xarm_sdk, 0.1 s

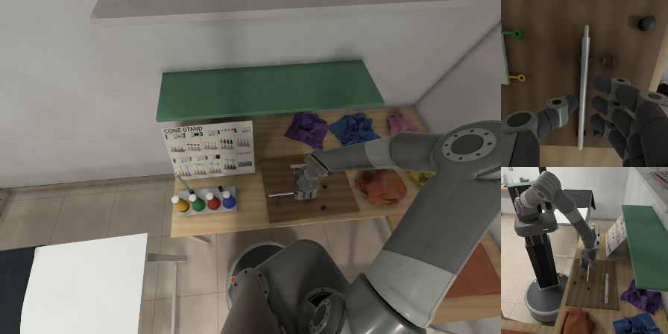R 346 353 89, 0 0 -100, -40 -92 0, 18, tips 0 -21 176, 30 19 178, 0 20 178, -30 20 178. Base. Head 59 64. Camera -28 210 977, 23 37 -90, 86 -52 0
arm.set_servo_cartesian([346.3, 352.6, 88.9, 180.0, 0.0, -23.7])
arm.set_gripper_position(98)
arm.move_thumb(0.0, -21.2, 175.8)
arm.move_index(30.3, 19.3, 177.9)
arm.move_middle(0.0, 19.7, 178.3)
arm.move_ring(-30.3, 19.7, 177.8)
base.move(0.0, 0.0, 0.0)
head.move(58.9, 64.1)

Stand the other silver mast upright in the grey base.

arm.set_servo_cartesian([346.6, 353.2, 84.4, 180.0, -0.1, -23.9])
arm.set_gripper_position(100)
arm.move_thumb(0.0, -21.0, 175.5)
arm.move_index(30.3, 19.5, 177.7)
arm.move_middle(0.0, 19.9, 177.6)
arm.move_ring(-30.3, 19.8, 177.8)
head.move(58.7, 64.1)
